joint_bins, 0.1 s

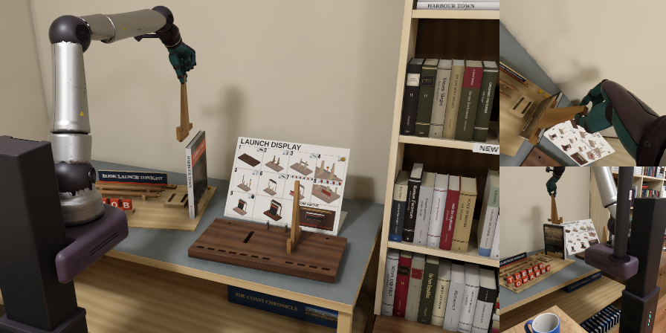R joints -22 22 -33 68 16 55 -24, 646 3 500, 4 -17 -98, 98 19 1, 7, tips 15 31 124, 16 60 125, 7 45 62, -10 43 56, -22 42 51. Torso joints 796. Base. Camera -788 -826 802, 86 35 -36, 38 -93 -1

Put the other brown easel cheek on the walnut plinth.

133 123 127 135 129 125 124 0 128 128 128 128 128 128 128 128 128 128 128 128 128 128 128 128 128 128 128
